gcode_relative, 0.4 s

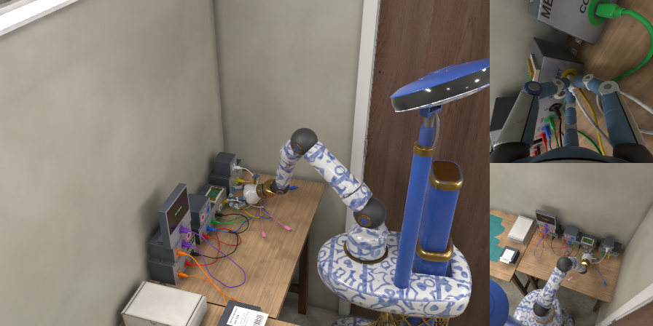R 628 -244 877, 87 -12 -47, -45 19 -87, 8, tips 0 -11 144, 12 5 145, -12 5 145. Base. Camera 140 1453 2189, 20 -82 -54, -98 -21 -4

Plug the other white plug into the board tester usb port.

G91 G1 X0.0 Y0.0 Z-1.9 A0.0 B0.0 C0.0 S0.0
M100 (thumb) 0.0 -5.9 3.3
M100 (index) 11.1 4.9 6.2
M100 (middle) -10.4 4.6 5.3
